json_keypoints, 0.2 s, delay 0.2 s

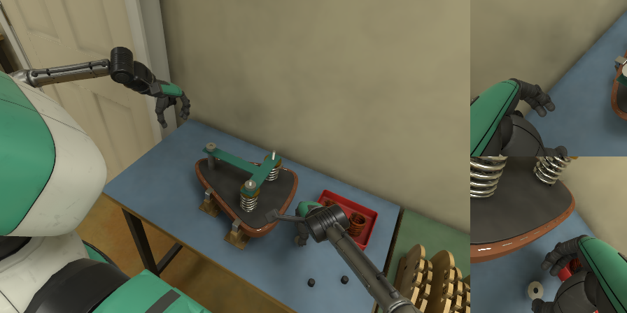R 495 -247 846, 0 -1 -100, 92 39 -1, 40, tips 15 20 124, 24 74 126, 6 74 125, -10 40 66, -22 39 59. L 543 194 998, 0 0 -100, -97 23 0, 50, tips 15 -14 124, 24 -79 126, 7 -79 125, -10 -40 66, -22 -39 60. Base. Camera 37 -315 1514, 63 37 -69, 53 -85 2
{"right": {"points": [495.6, -246.1, 965.5, 467.5, -258.9, 845.8, 522.6, -235.6, 845.3], "thumb": [15.0, 19.6, 124.4], "index": [24.2, 74.4, 125.6], "middle": [6.1, 74.4, 125.4], "ring": [-9.7, 40.2, 66.0], "little": [-21.7, 39.1, 59.5]}, "left": {"points": [542.6, 193.3, 1117.8, 509.2, 201.7, 997.7, 577.0, 185.7, 998.0], "thumb": [15.2, -14.5, 124.5], "index": [23.8, -79.2, 125.5], "middle": [6.6, -79.1, 124.7], "ring": [-9.7, -40.2, 65.8], "little": [-21.5, -39.2, 59.5]}, "base": [0.0, 0.0, 0.000]}

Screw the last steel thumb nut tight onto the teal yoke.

{"right": {"points": [494.0, -245.6, 958.7, 465.6, -258.5, 839.0, 521.1, -235.2, 838.4], "thumb": [14.6, 19.4, 124.5], "middle": [6.1, 74.9, 125.5], "ring": [-9.7, 40.1, 65.7], "little": [-21.5, 39.2, 59.5]}, "left": {"points": [542.6, 193.4, 1117.8, 509.1, 201.8, 997.7, 577.2, 185.8, 997.9], "thumb": [15.1, -13.7, 124.3], "index": [23.9, -78.8, 125.1], "middle": [6.5, -79.4, 124.6], "ring": [-9.8, -40.0, 65.1], "little": [-21.3, -39.3, 59.6]}, "base": [0.1, 0.0, 0.000]}
